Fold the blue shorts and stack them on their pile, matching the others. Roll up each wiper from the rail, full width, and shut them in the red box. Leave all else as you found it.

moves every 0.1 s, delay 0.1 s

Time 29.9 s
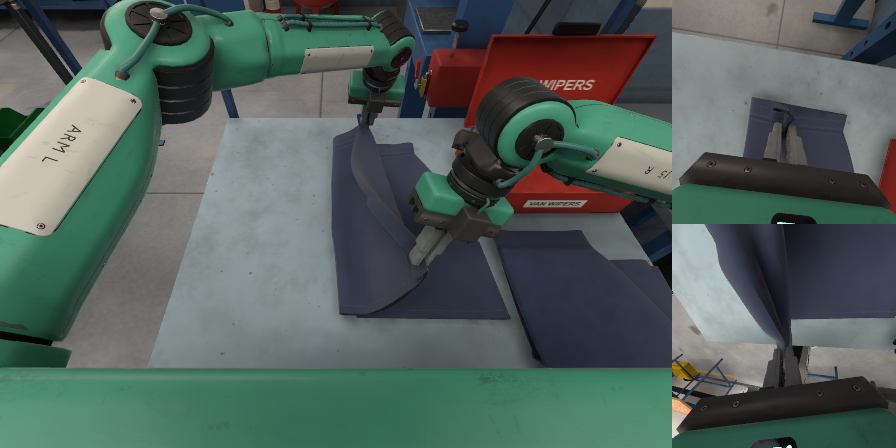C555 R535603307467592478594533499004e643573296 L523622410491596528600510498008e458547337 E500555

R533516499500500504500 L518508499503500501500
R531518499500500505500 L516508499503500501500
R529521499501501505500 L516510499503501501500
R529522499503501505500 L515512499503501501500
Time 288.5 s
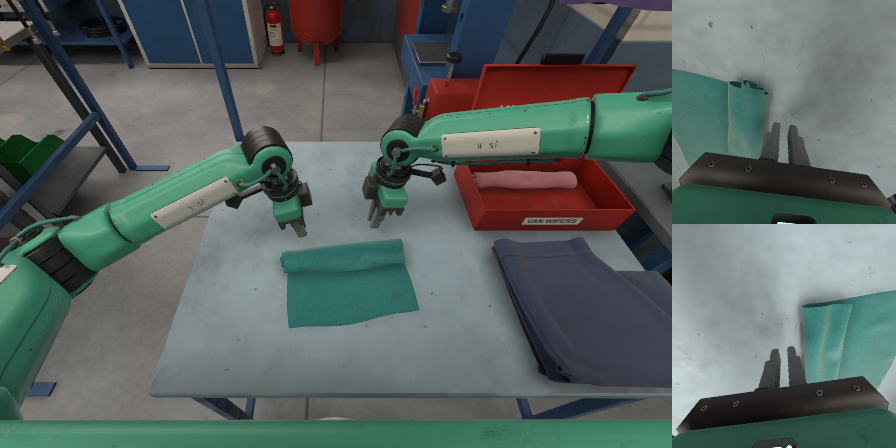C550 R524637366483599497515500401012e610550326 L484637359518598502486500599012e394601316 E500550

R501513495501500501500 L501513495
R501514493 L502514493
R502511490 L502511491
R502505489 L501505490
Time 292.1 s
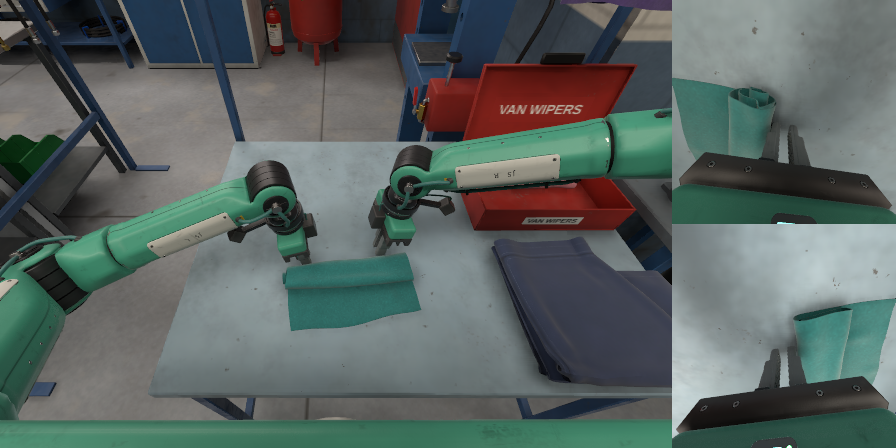C550 R526643351483598497515500401012e616551322 L486643344518598503485500599012e391606311 E500550

R503493481e506493496 L503493480
R503494479 L503495479
R504497474 L504498473
R505499469 L505499467
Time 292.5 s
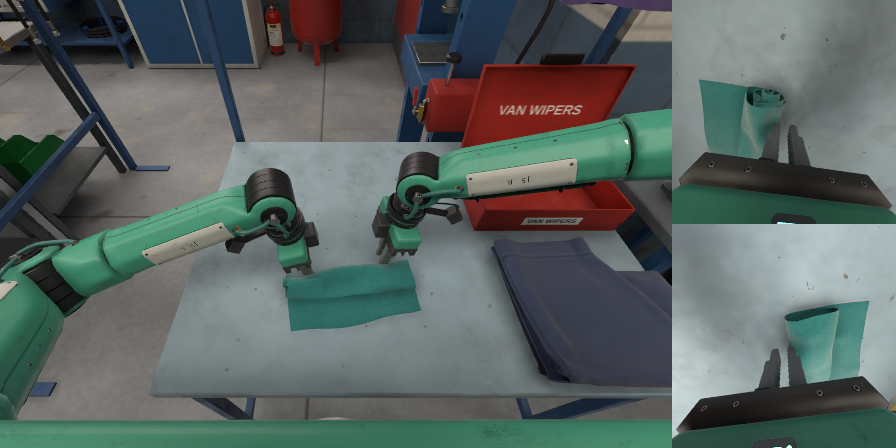C550 R527641343483598497515500401012e619549320 L487641336518598503485499599012e391607310 E500550

R505499469 L505499468
R504499474 L504499473e503509496
R503498480 L503499479
R502495486e501496498 L502496486
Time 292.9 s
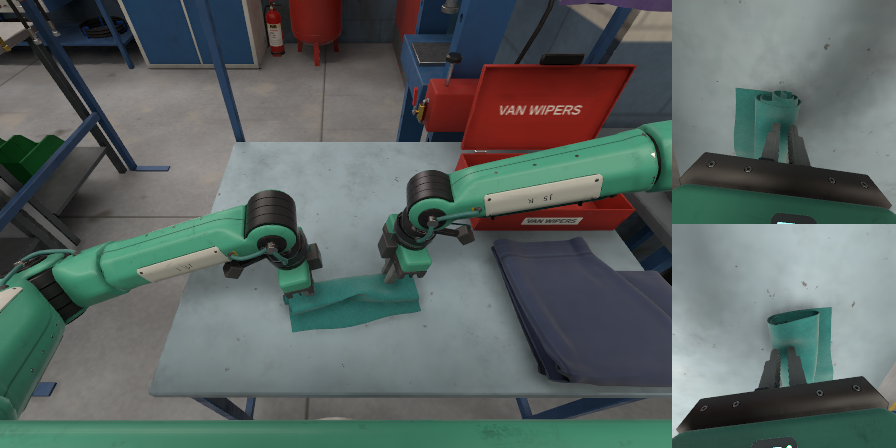C550 R529640332483598497515500401012e622548318 L489641324518598503485499599012e391611309 E500550

R500488496e500490499 L501488496
R499482506 L499481505
R497485515 L497484515
R496492521 L496492521
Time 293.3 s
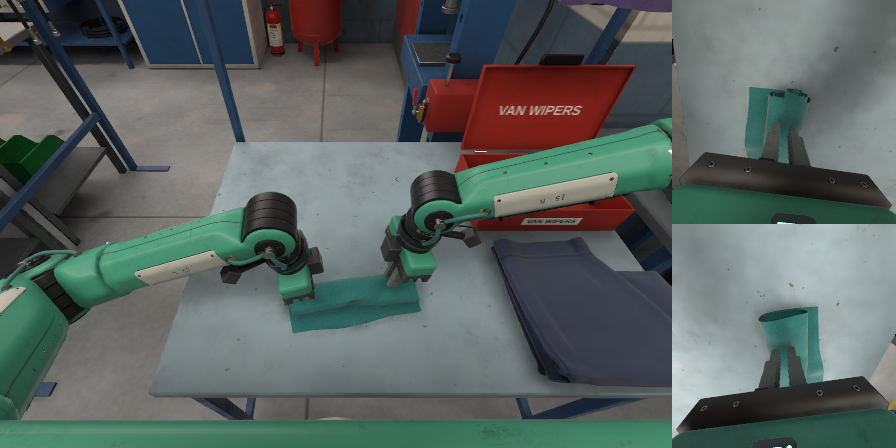C550 R529636332483598497515500401012e622545318 L489636324518598503485499599012e392608311 E500550

R496497523 L496497525
R496500522 L496500525
R496504521 L496504523
R497507518 L496507519
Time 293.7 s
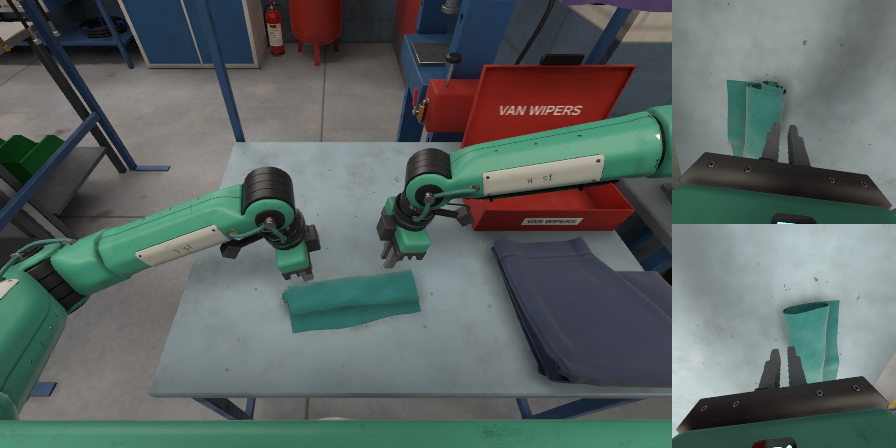C550 R528635341483598497515499401012e620546320 L488636334518598503485500599012e391606312 E500550

R498506511 L497506512
hold
L500499499
hold
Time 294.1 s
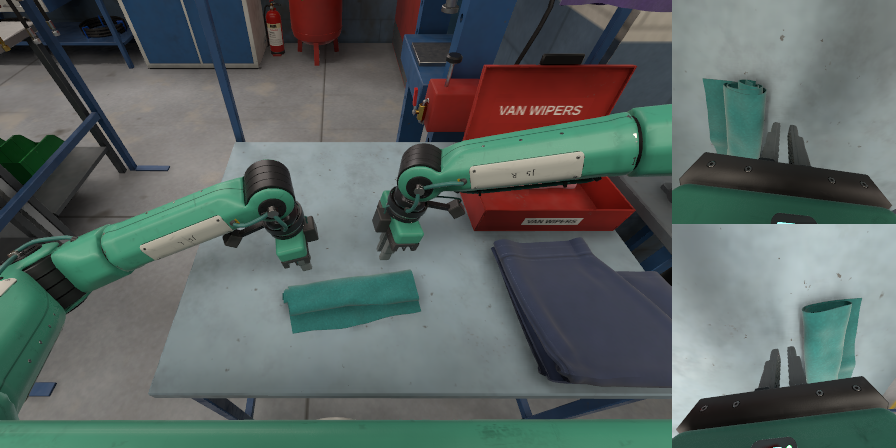C550 R527637345483598497515499401012e618547320 L487638339518598503485500599012e391606312 E500550

hold
hold
R500506499 L500505498
R501512497 L500511496500501501500
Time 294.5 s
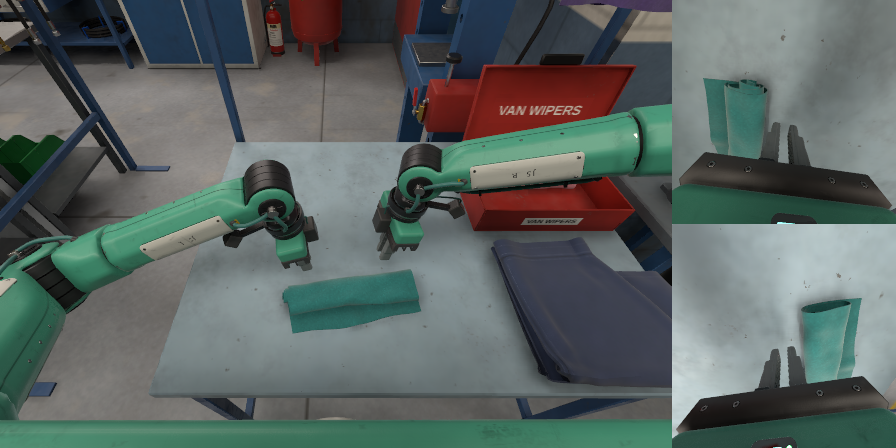C550 R527638346483598497515500401012e618548321 L487638339518598503485500599012e391606311 E500550

R501514494 L501514493
R501512492e499505501 L501512492
R501507491501500500500e498501501 L501507491
R501501489 L501502489
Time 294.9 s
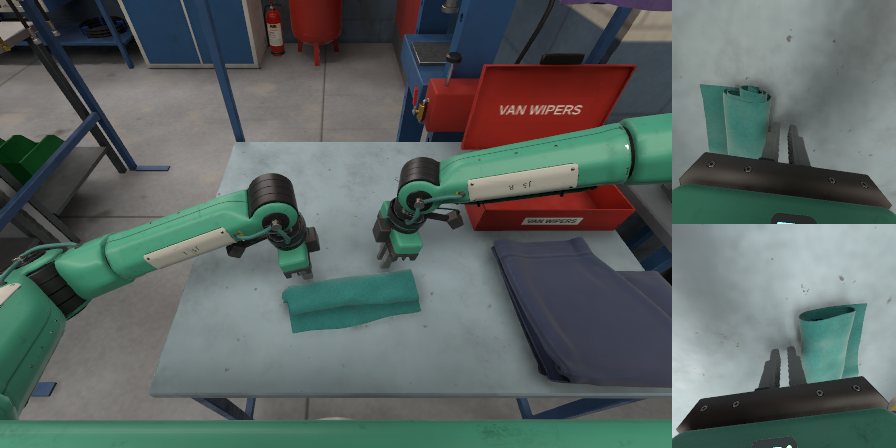C550 R528643343483598497515500401012e618550321 L487643336517599503486500599012e391608310 E500550

R502496486 L502497486
R503494483 L503494483
R503493481 L503493481
R503494479 L503494479
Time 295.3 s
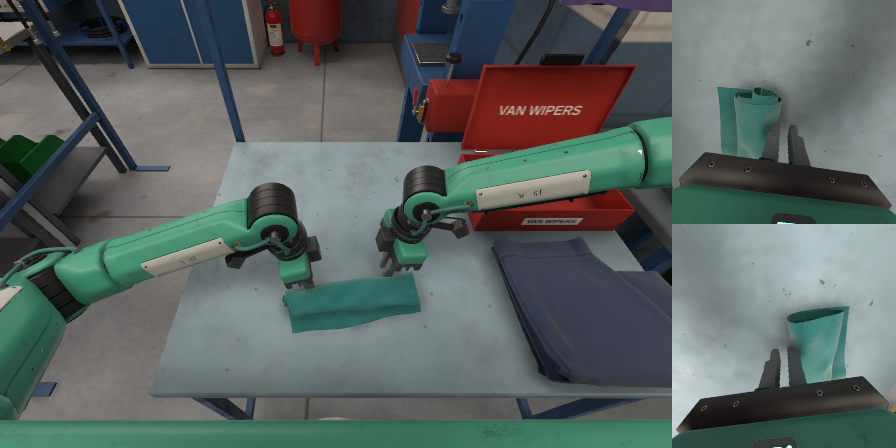C550 R528641337483598498515500401012e621549319 L488642329517599503486500599012e391609309 E500550

R504496474 L504497473
R505498469 L505499468
R505500470e504498496 L505500468
R504500474e503498497 L504499473
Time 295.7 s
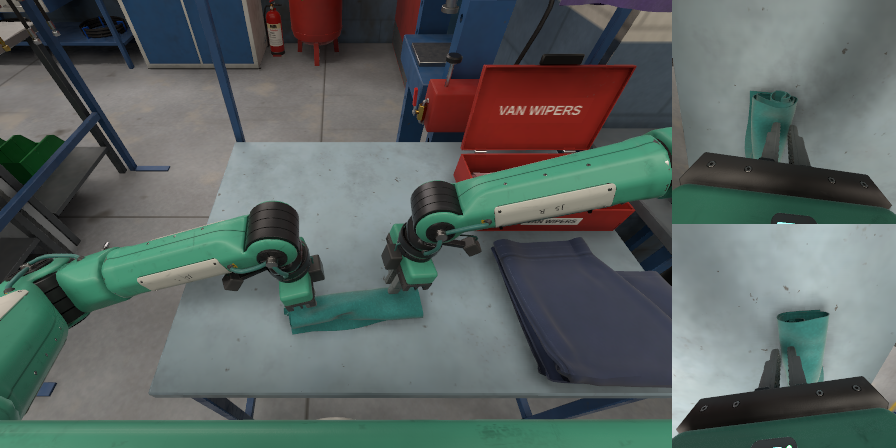C550 R530641325483598498515500401012e624548317 L490641318517599503486499599012e392612308 E500550

R502498480 L503498479499500500500
R502496486 L502496485
R500488496 L500489495
R499482505 L499482505
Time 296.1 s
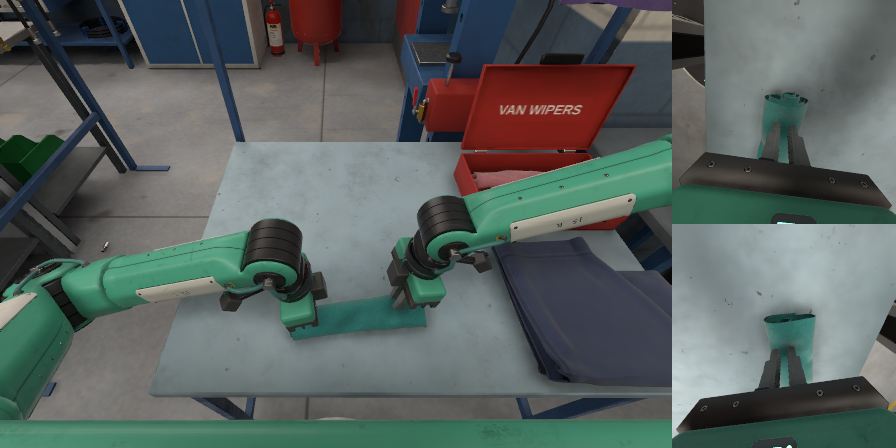C550 R531638320483598498515500401012e625547316 L491639312517599502486500599012e393612309 E500550

R497485514 L497485515
R496493521 L496493522
R495498523 L496497526
R496500523 L496499525
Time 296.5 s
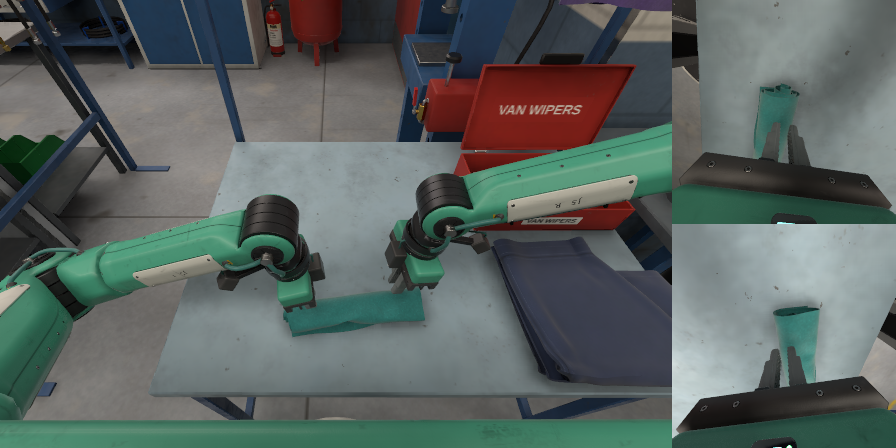C550 R530634328483598498515500401012e624545316 L490635320517599502486501599012e393608311 E500550

R496504521e493501506 L496504523
R497507519e490502507 L496507519
R498505511e495503504 L498506511
R499502503
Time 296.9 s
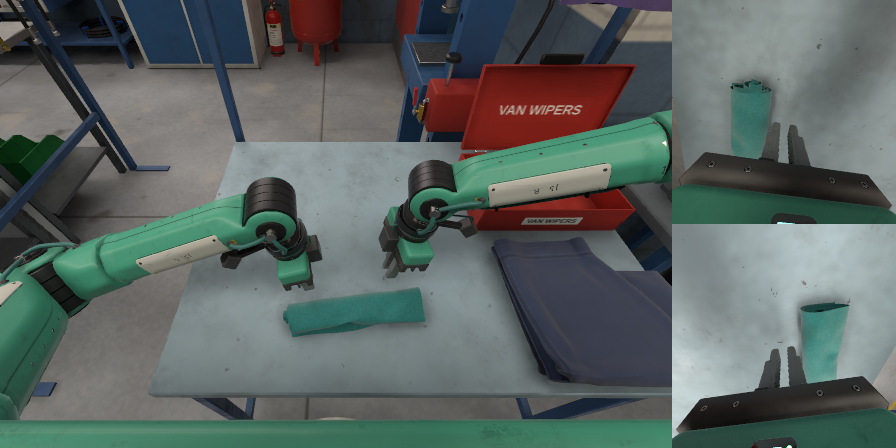C550 R529637335483598497515500401012e621545318 L489637328517599502486501599012e392607311 E500550

hold
hold
hold
hold
R500505498500501500500 L500505499
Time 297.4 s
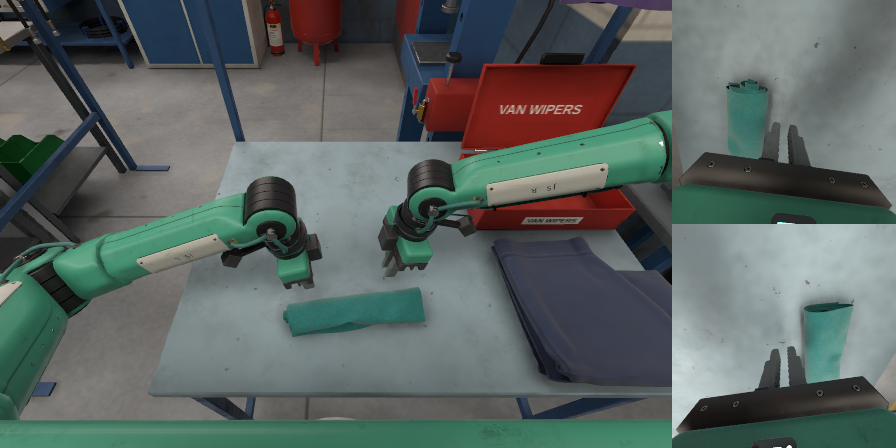C550 R529637336483598498515500401012e621546318 L489637328517599502486500599012e392607311 E500550

R501511496 L500511498501500499500
R501513493500501500500 L500514495
R501511491 L501512492
R501507490 L501507491
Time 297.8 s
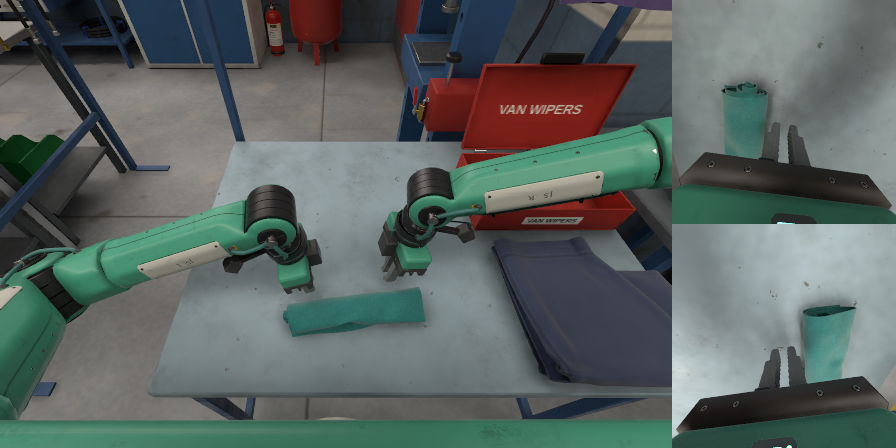C550 R529641334483598498514500401012e621548319 L489642327518598503486500599012e391610309 E500550

R502502489 L501502490
R502497487 L502497487
R502493484 L502493483
R502492481 L503492480
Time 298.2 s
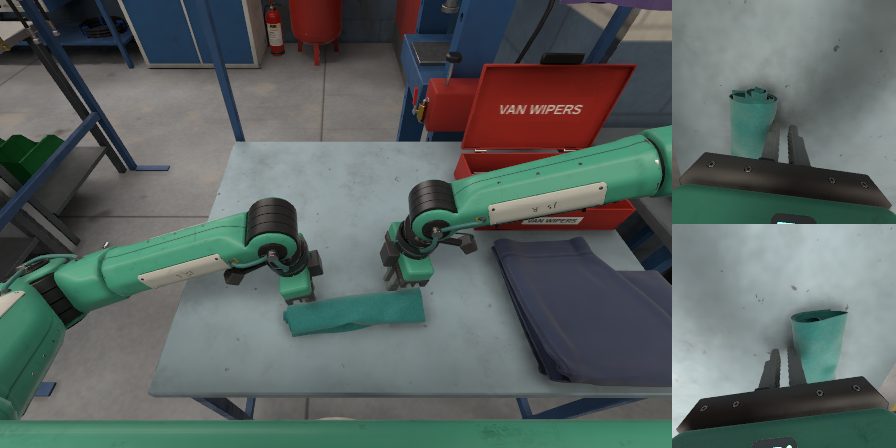C550 R530642329483598498513500401012e623549317 L490642322518598503486500599012e391611308 E500550

R503494478e503494497 L503494478
R504497472e504496496 L504497473e506508497
R505498467 L505499468
R505500468 L505500469
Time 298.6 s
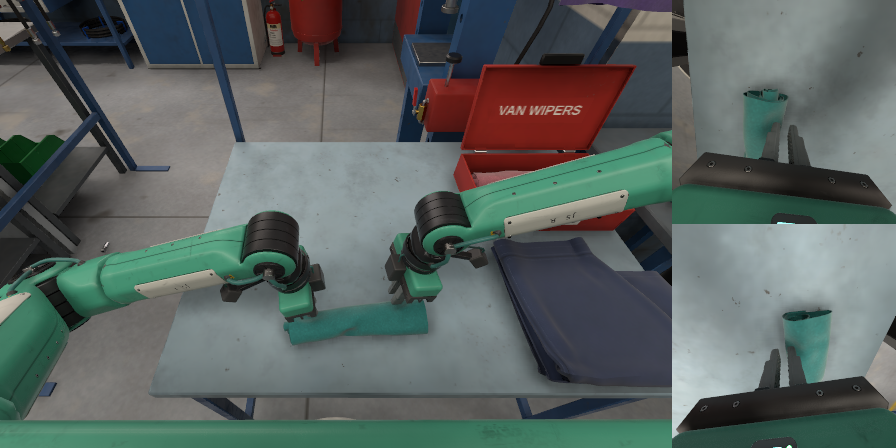C550 R531640319482598498513500401012e625548316 L491641312518598503486500599012e393614307 E500550

R504499473 L504499474
R503495480 L502495481e504496505
R501490488 L501490488e502485513
R499483501 L500483500e500481514
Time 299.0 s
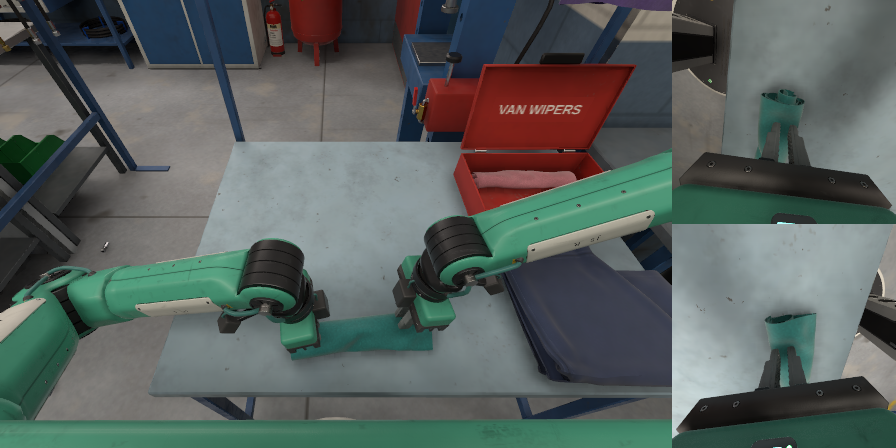C550 R532639309482598498513500401012e627548314 L492639303518598503485499599012e395613310 E500550

R498482511 L498482510
R497491515 L497491514
R497503512 L498503511
R498505507 L499505506
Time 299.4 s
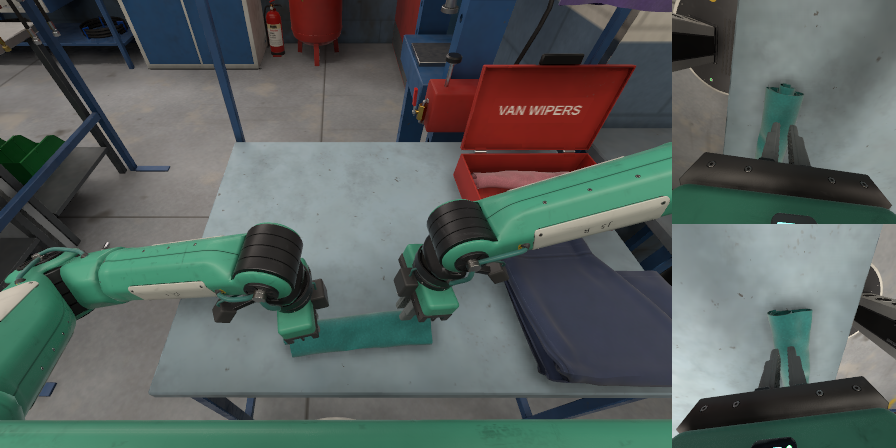C550 R532634314483598498513500401012e627545314 L492635307518598503485500599012e394609312 E500550

hold
hold
hold
hold
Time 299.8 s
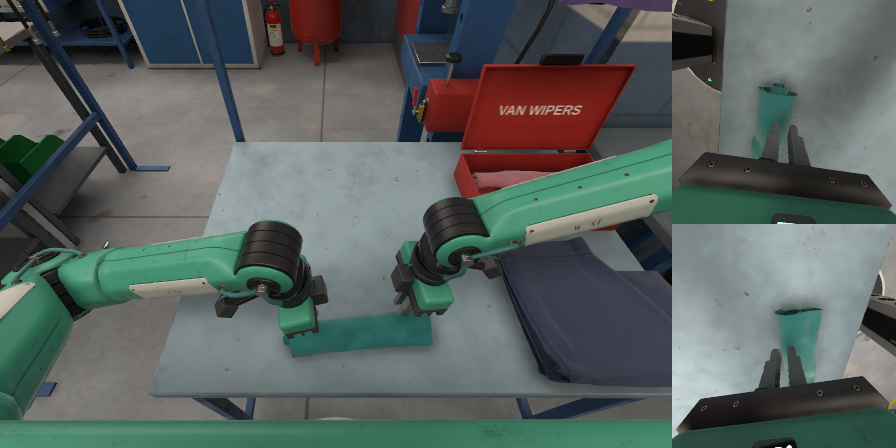C550 R532635315483598498514500401012e627546314 L492636308518598503486500599012e394609311 E500550

hold
R500498496500501500540 L500498497500501500540
R501496492500501501540 L500497495500502499540
R501495488500501501540 L501497492500503499540
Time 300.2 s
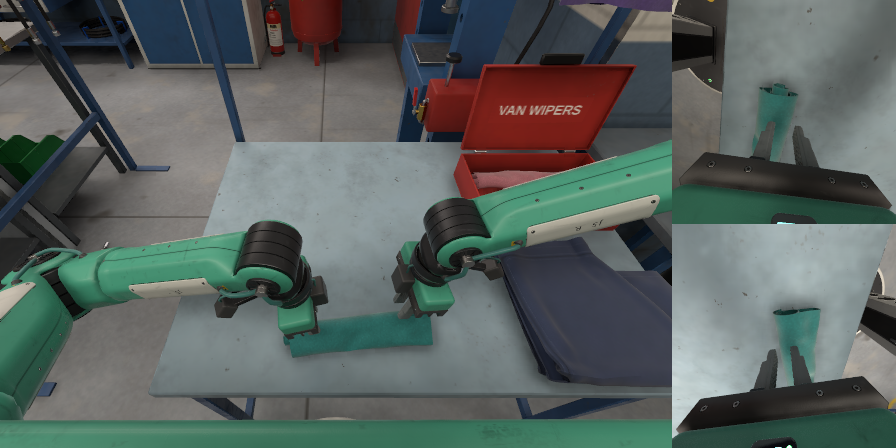C550 R532635313482598498513500401041e628545314 L492635307518598502487500599049e394609311 E500550

R501495486500502502537 L501498490500503499529
R501498488500503502500e503500496 L502499491500502498500
R500502490 L502502493500502498500
R499507493 L501507495
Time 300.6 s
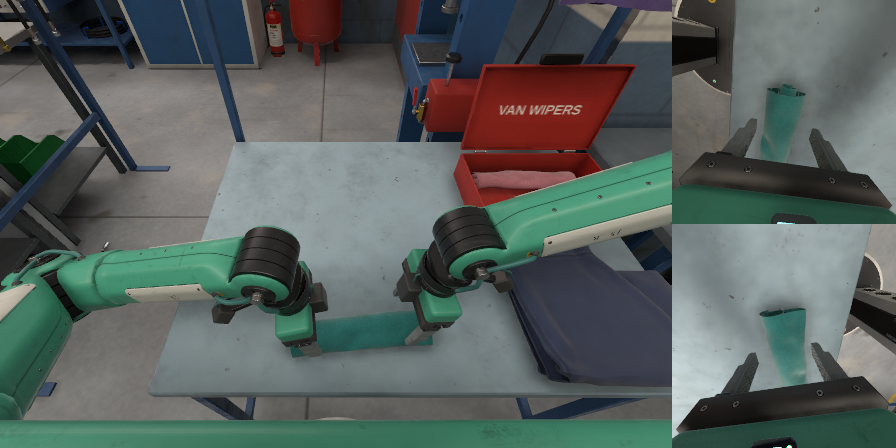C550 R532634309480598498510500400078e629545312 L492635304520598502490500600078e393610311 E500550

R500512496 L500511497
R500514498 L500513498
R500513499 L500513499
R500513499 L499512499
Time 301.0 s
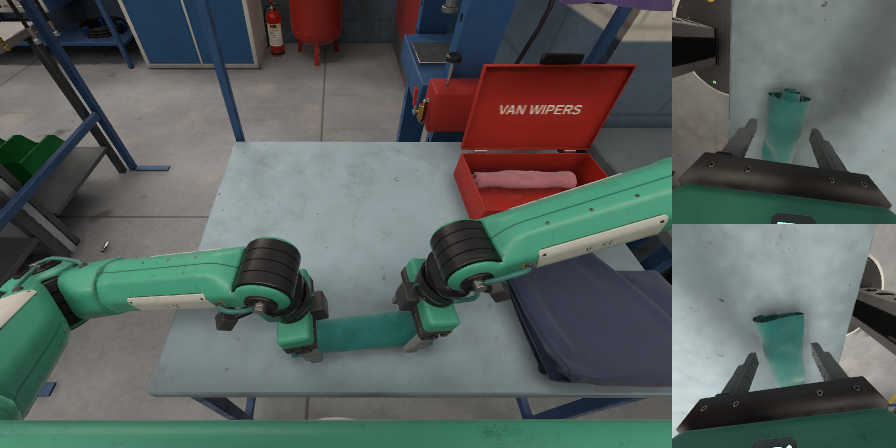C550 R532639308480598498510500400078e628549313 L492641303521598501491500600078e392612308 E500550

R500513499 L499512499
R499511499 L500510499
R499507499 L500506500
R500503499 L500502499
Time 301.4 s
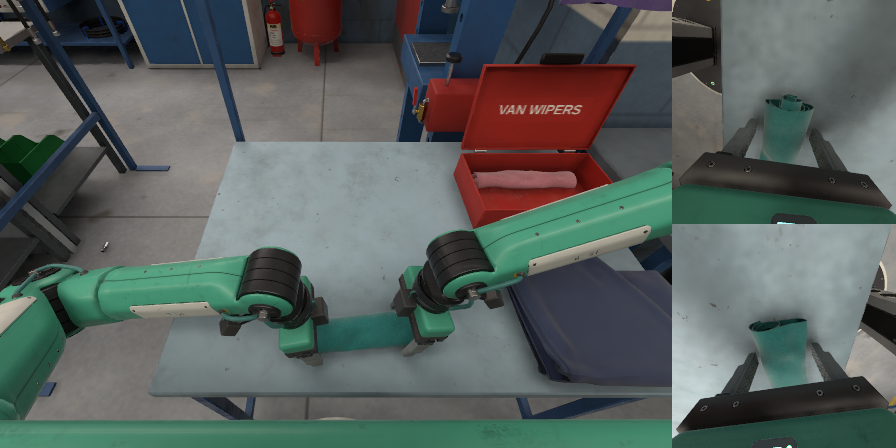C550 R532644308480598498510500400078e628553314 L492645303521598501491500600078e392614306 E500550

R500501499 L500501499
L500500499
hold
R500499499500500500497 L500499499501500500497
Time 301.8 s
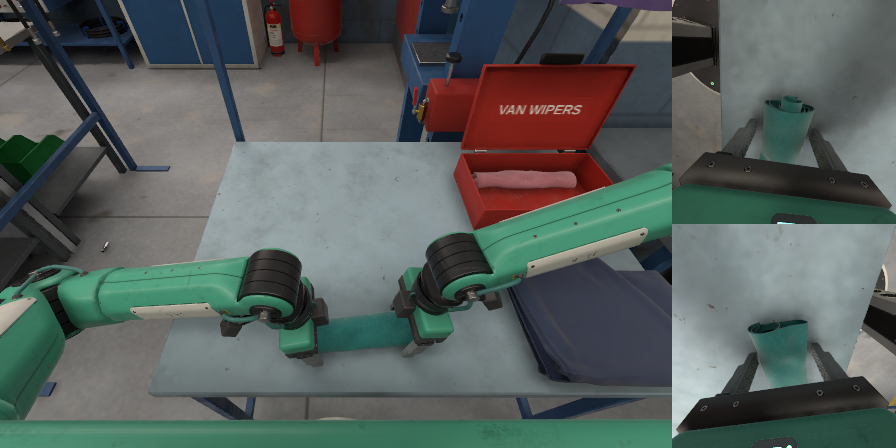C550 R532645308480598498510500400078e628553314 L492645303521598501491500600078e391614306 E500550

hold
R500499499500500500497
L499500499500500500497
R499499500500500500497
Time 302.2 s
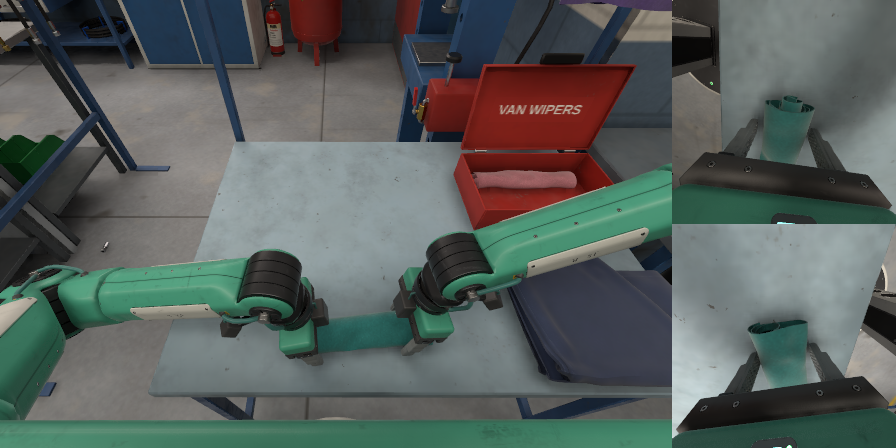C550 R532645308480598498510500400072e628553314 L492645303521598502491500600072e391614306 E500550

L499500500500500500497
R500499499500500500497
L500499500500500500497
R500500499500500500497 L500499499
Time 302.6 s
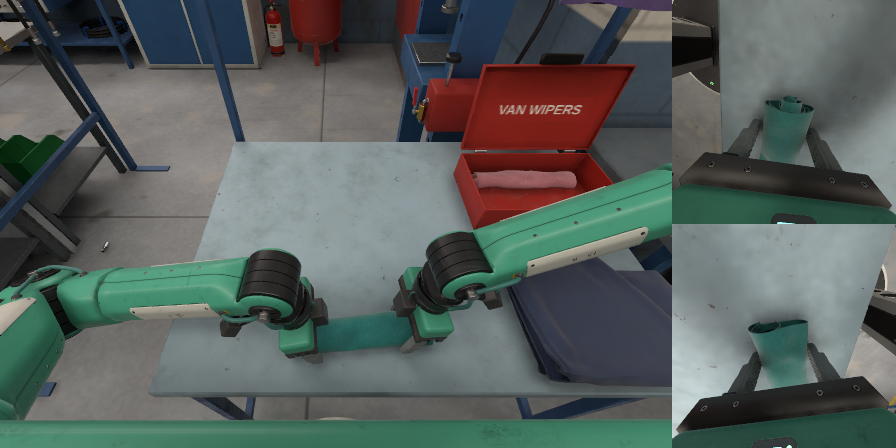C550 R532644308480598498510500400066e628553314 L492645303521598502491500600066e391614306 E500550

L500499499500500500497
R499499499501500500497
L500500499500500500497
R500499499500500500497
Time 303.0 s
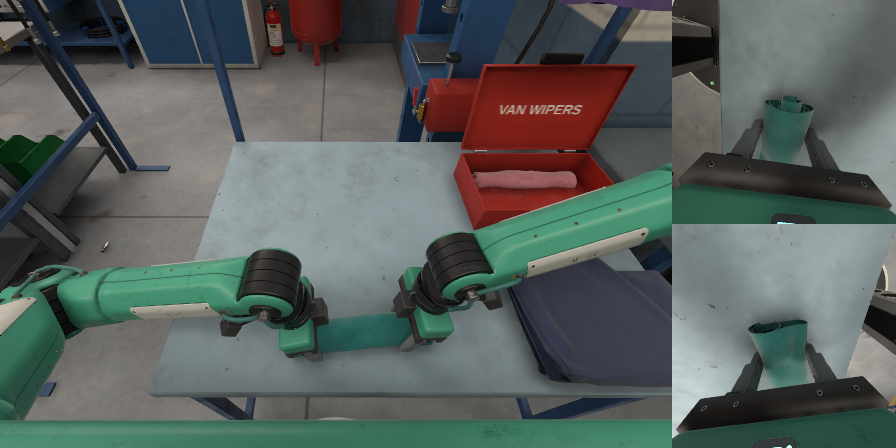C550 R532644308480598498510500400060e628553314 L492645303521598502491500600060e391614306 E500550

R500500499 L500499499500500500497
R500500499500500500497
L500499499501500500497
R500499499500500500497
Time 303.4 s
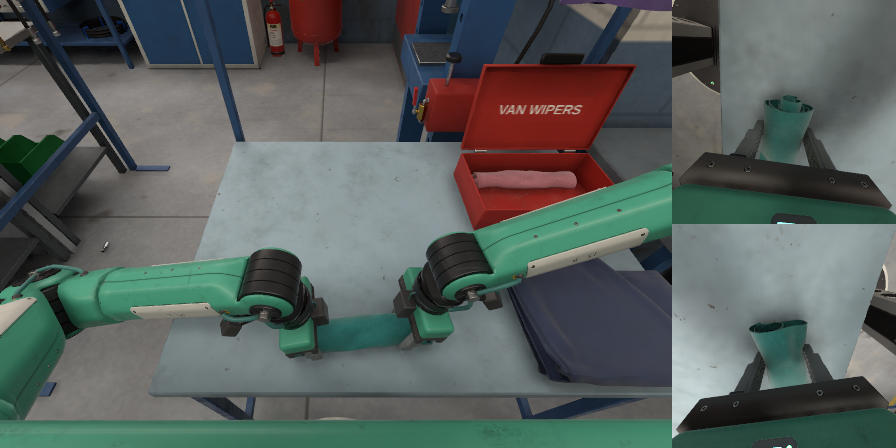C550 R532645308480598498510500400054e628553314 L492645303521598502491500600054e392614306 E500550

L499500499500500500497
R499499499500500500497
L500499499500500500497
R500499499500500500497 L500499499
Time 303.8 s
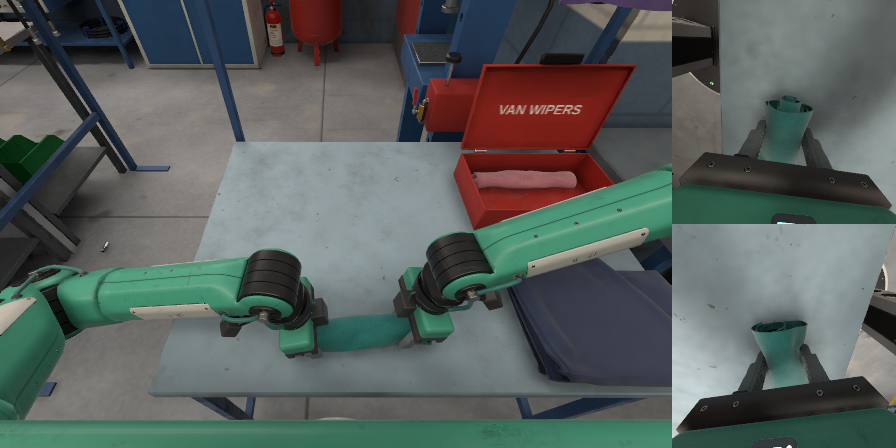C550 R532645308479598498510500400048e628553314 L492645303521598502491500600048e391614306 E500550

L500499499500500500497
R500500499500500500497
Re497496502 L500500499500500500497
R499499499500500500497
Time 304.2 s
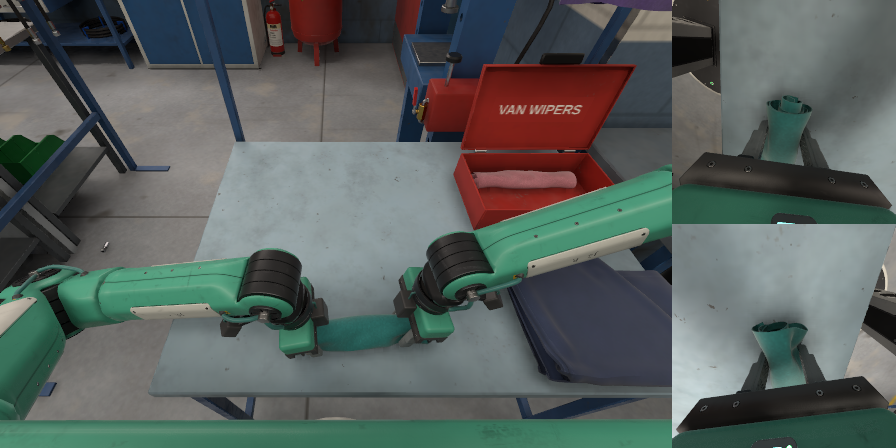C550 R532645308479598498510500400042e628553314 L492645303521598502491500600042e391614306 E500550

L499499500500500500497
R500499499500500500497
L500499499500500500497
R500500499500500500497
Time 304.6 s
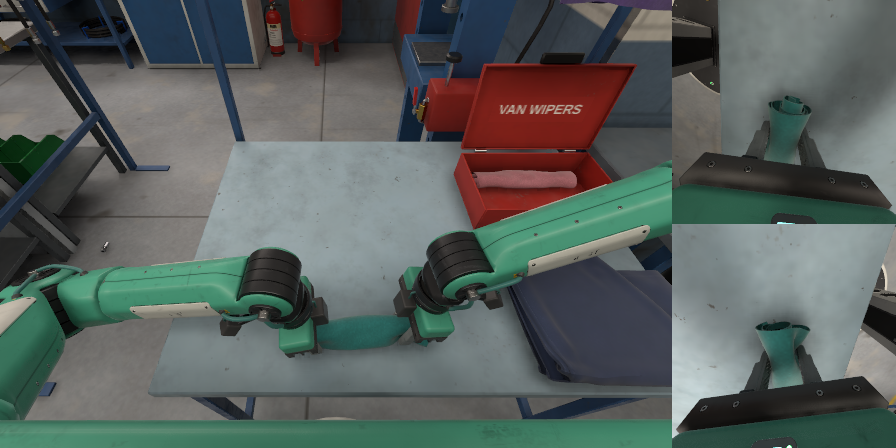C550 R532644308479598498510500400037e628552314 L492645303521598502491500600036e392614306 E500550

L500500499500500500497
R499499499501500500497
L500500499501500500497
R500500499500500500497
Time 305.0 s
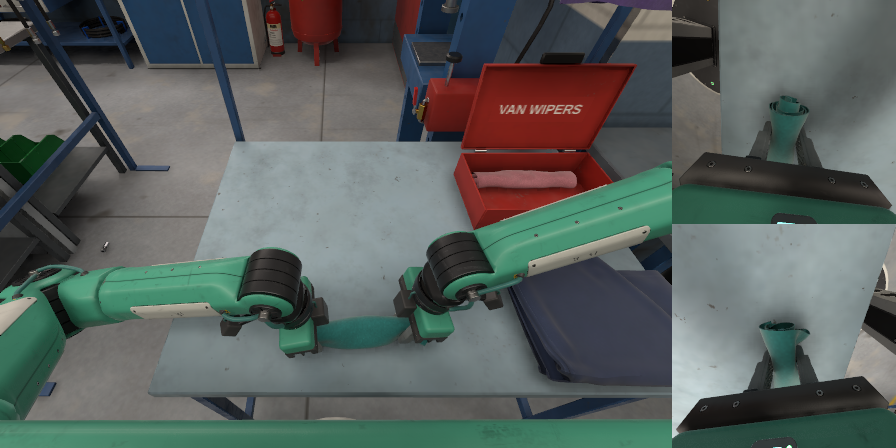C550 R532644308479598498510500400031e628552314 L492645303521598502491500600030e392614306 E500550

R500500499 L500499499500500500497
R500499499500500500497
L499499499500500500497
R500500499500500500497
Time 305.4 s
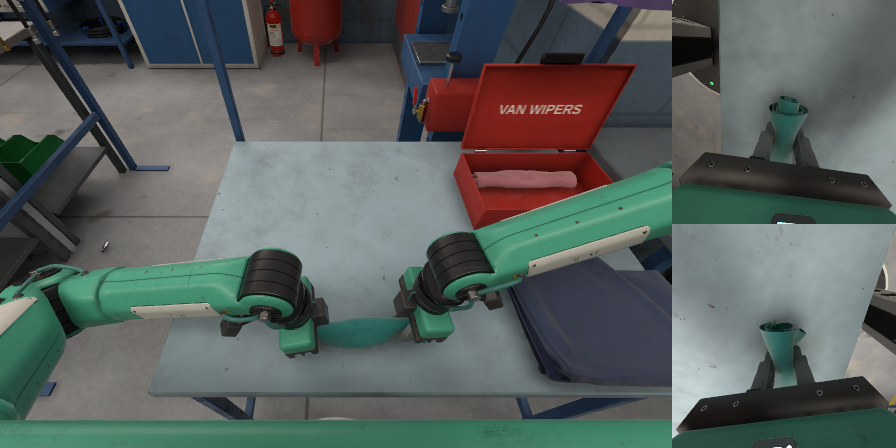C550 R532644308479598498510500400025e628552314 L492645303521598502491500600025e392614306 E500550

L500500499500500500497
R500500499500500500497
L500499499500500500497
R500499499500500499497
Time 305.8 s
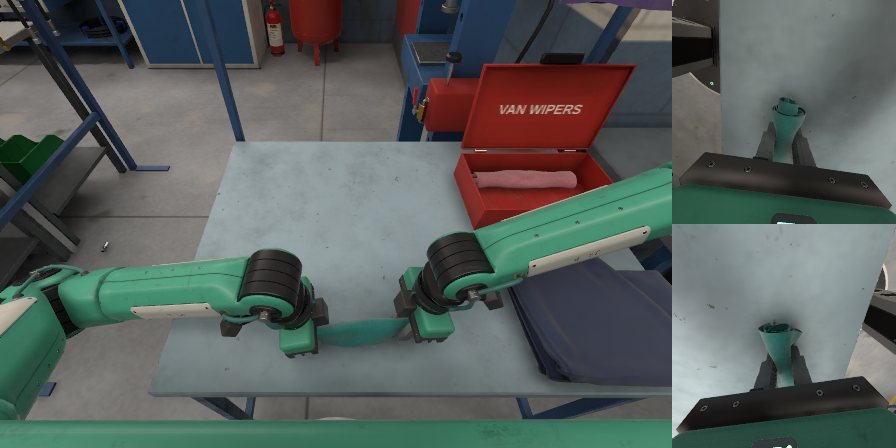C550 R532644308479598498510500400020e628552314 L492645303520598502491500600021e392614307 E500550

L500500499500500500497
hold
hold
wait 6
R500494500 L499493500
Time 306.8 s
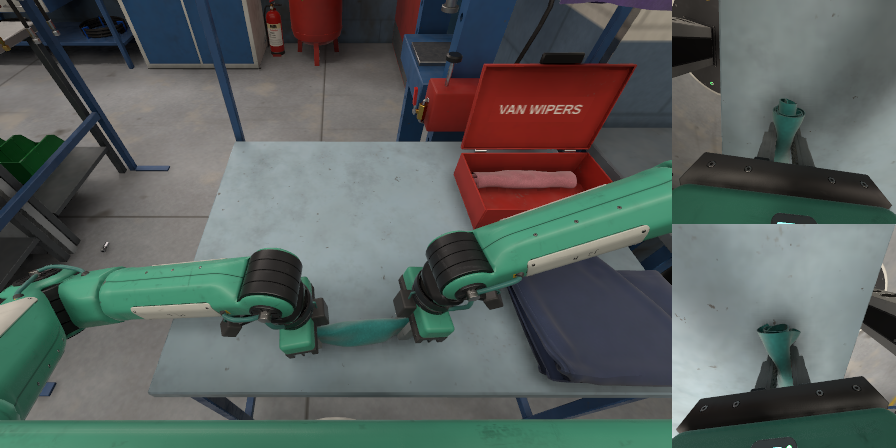C550 R532644308480598498510500400018e627552315 L493645303520598502491500600020e392614307 E500550

R500487500 L500486500
R500480501501501501500 L501479501501500500500
R500475502 L501475502
R501477503 L502477503
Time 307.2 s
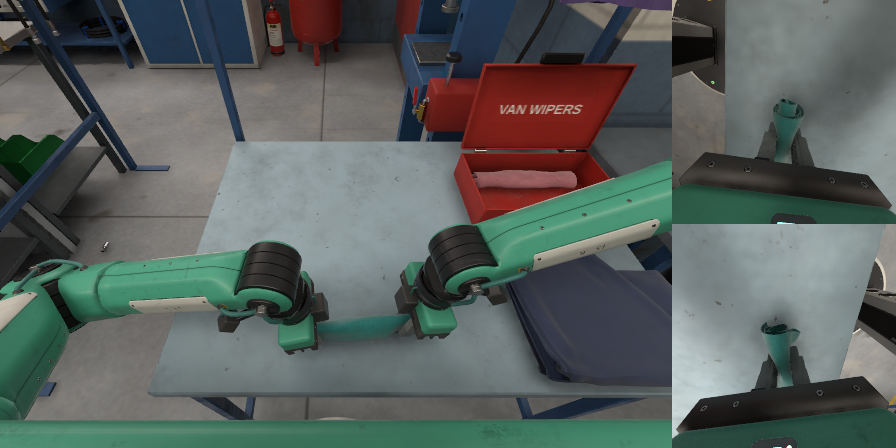C550 R532638308479598499509501400018e630548312 L493639304521598502491500600019e394611310 E500550

R501488502 L501488502
L500497500500501500500
hold
hold
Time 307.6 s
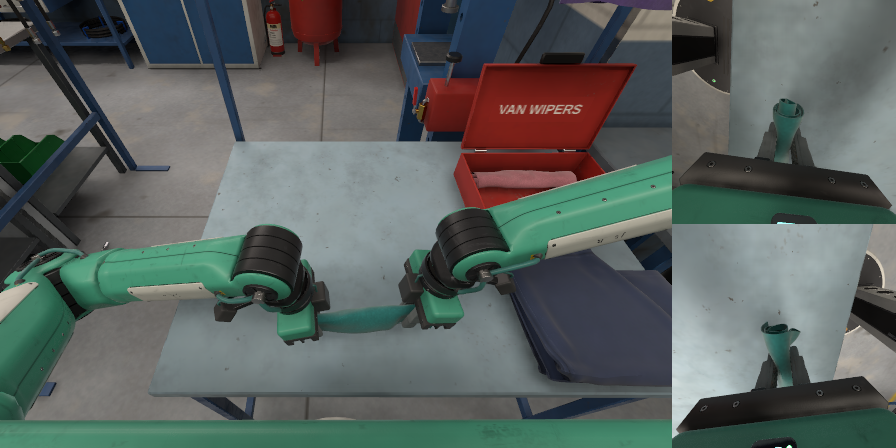C550 R533634310479598499509501400018e630546311 L493634305520598502492500600019e394609312 E500550

hold
hold
R501493501500500500497 L501493502
R503485504501501500500 L502486506501501500500
R505478509501502500500 L505480511
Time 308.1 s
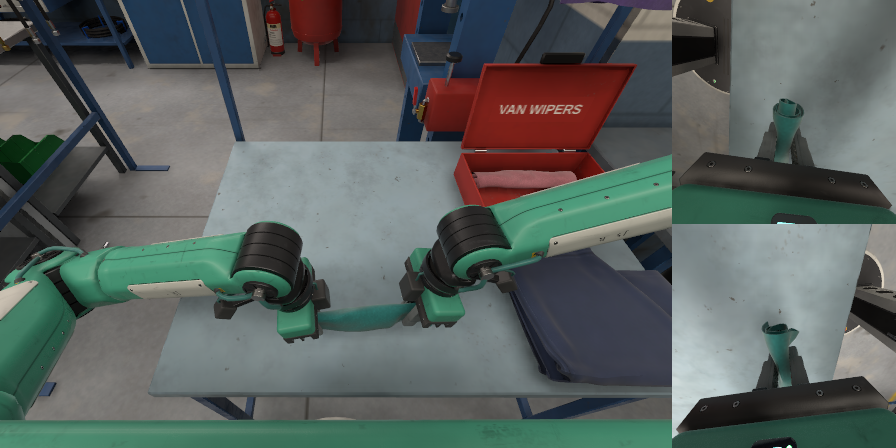C550 R533631311479598499508501400016e632544310 L494632306521598503492499600019e395608313 E500550

R506475512501502500500 L507477514501502500500e507478517
R508476514501502500500 L508477518502502500500e505470520
R509480515502502500500 L508480519502502500500e505474517
R509485517502502500500 L509485520501502500500
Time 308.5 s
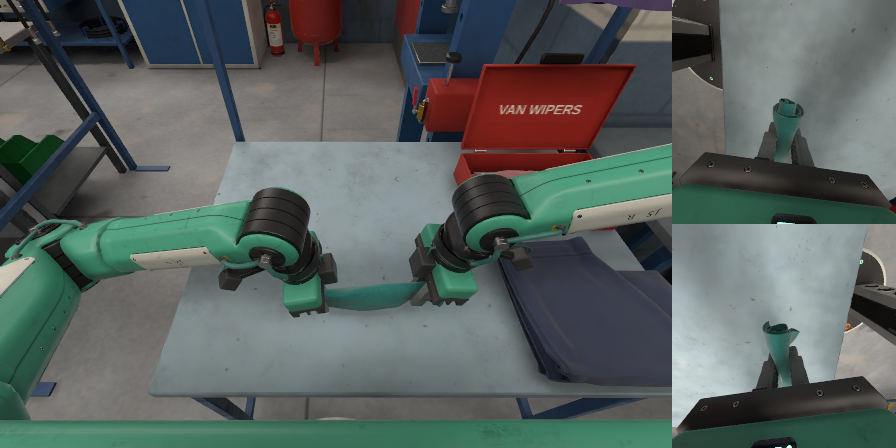C550 R537622316479598502505503400016e636539304 L497623314520598504495497600019e398598320 E500550

R510489518501502500500 L510488521501503500500
R511492519501502500500 L510491523502503500500
R512494521502503500500e505497492 L511492524
R512495522 L512493525502502500500
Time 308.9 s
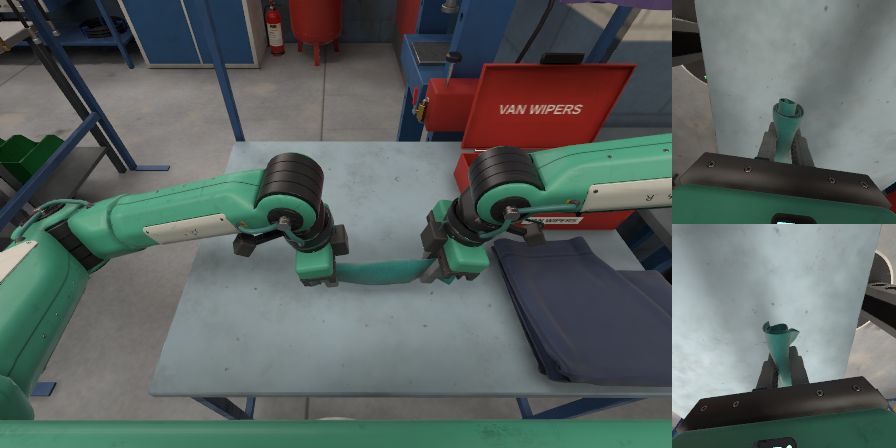C550 R541618325479598504502505400016e639538300 L501619324520598505498495600019e402594324 E500550

R513495523502502499500 L512495526502502500500
R511497520502502499500 L511497522502502500500
R508498515 L508498516
R504499507 L504498508
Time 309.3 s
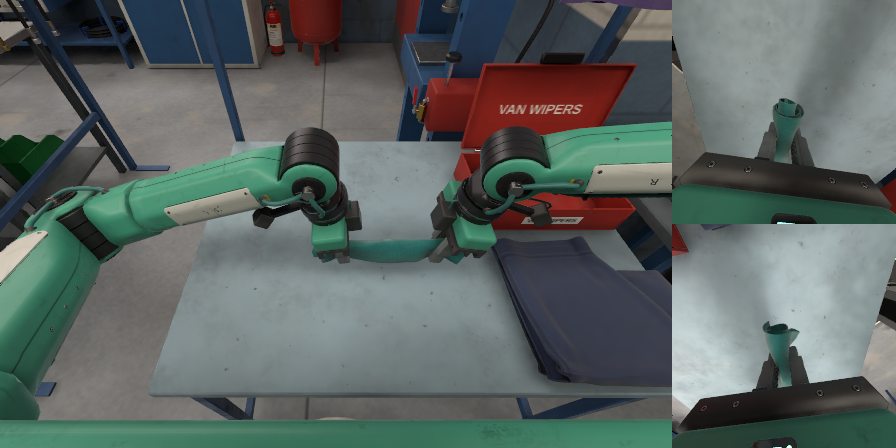C550 R546617334480598507500507400016e641538298 L506618333520598506501493600019e407592327 E500550

hold
R499499499
hold
hold
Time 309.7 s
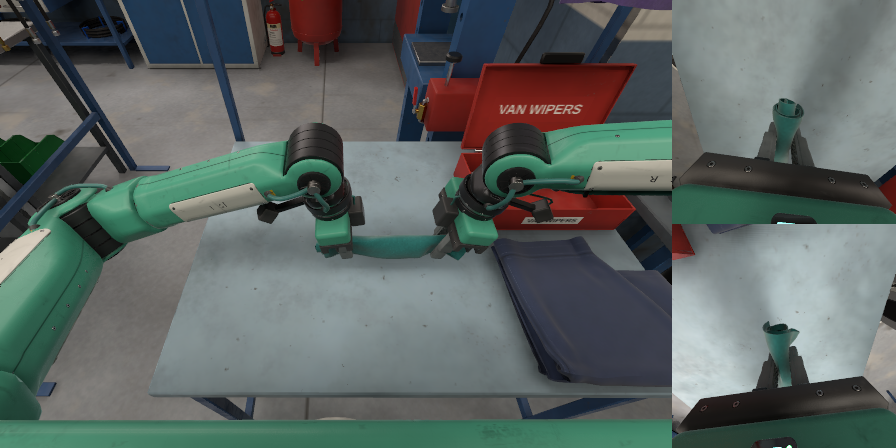C550 R547617334480598507499507400016e641538298 L507618334520598507501493600019e407591327 E500550

hold
L498500499
hold
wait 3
B500498500
